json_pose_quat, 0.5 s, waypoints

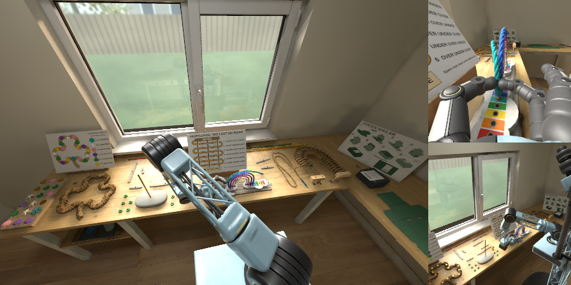R 547 3 76, 12 -99 -4, -99 -12 -6, 1, tips 0 -17 161, 30 94 176, 0 8 160, -30 94 176. Base. Camera 23 188 906, 75 -14 -65, -19 -98 0
{"arm": {"position": [0.547, 0.003, 0.076], "rotation": [0.443, 0.524, -0.494, 0.534], "gripper": 0.001, "thumb": [0.000, -0.017, 0.161], "index": [0.030, 0.094, 0.176], "middle": [0.000, 0.008, 0.160], "ring": [-0.030, 0.094, 0.176]}, "base": [0.000, 0.000, 0.000]}

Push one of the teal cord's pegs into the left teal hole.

{"arm": {"position": [0.545, 0.012, 0.072], "rotation": [0.436, 0.532, -0.498, 0.528], "gripper": 0.000, "thumb": [0.000, 0.003, 0.147], "middle": [0.000, -0.018, 0.142]}}
